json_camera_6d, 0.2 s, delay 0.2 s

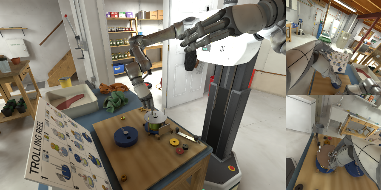R 47 74 726, 31 85 43, 20 38 -90, 0, tips 18 39 122, 19 60 124, 7 48 68, -11 47 60. L 148 -155 382, -63 26 73, 69 -24 68, 104, tips 9 10 133, 25 -112 135, 6 -113 135, -11 -113 131. Base. Camera 498, -4 -90 -43
{"right": {"position": [0.047, 0.074, 0.726], "rotation": [0.927, -0.371, 0.055, 0.205, 0.379, -0.902], "gripper": 0.000, "thumb": [0.018, 0.039, 0.122], "index": [0.019, 0.060, 0.124], "middle": [0.007, 0.048, 0.068], "ring": [-0.011, 0.047, 0.060]}, "left": {"position": [0.148, -0.155, 0.382], "rotation": [-0.351, -0.936, 0.030, 0.692, -0.238, 0.682], "gripper": 0.104, "thumb": [0.009, 0.010, 0.133], "index": [0.025, -0.112, 0.135], "middle": [0.006, -0.113, 0.135], "ring": [-0.011, -0.113, 0.131]}, "base": [0.000, 0.000, 0.000]}

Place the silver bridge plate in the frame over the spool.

{"right": {"position": [0.048, 0.075, 0.727], "rotation": [0.927, -0.371, 0.054, 0.204, 0.379, -0.903], "gripper": 0.006, "thumb": [0.017, 0.033, 0.122], "index": [0.018, 0.067, 0.123], "middle": [0.007, 0.048, 0.069], "ring": [-0.011, 0.046, 0.060]}, "left": {"position": [0.148, -0.155, 0.382], "rotation": [-0.351, -0.936, 0.030, 0.692, -0.238, 0.682], "gripper": 0.104, "thumb": [0.009, 0.010, 0.133], "index": [0.025, -0.112, 0.135], "middle": [0.006, -0.113, 0.135], "ring": [-0.011, -0.113, 0.131]}, "base": [0.000, 0.000, 0.000]}
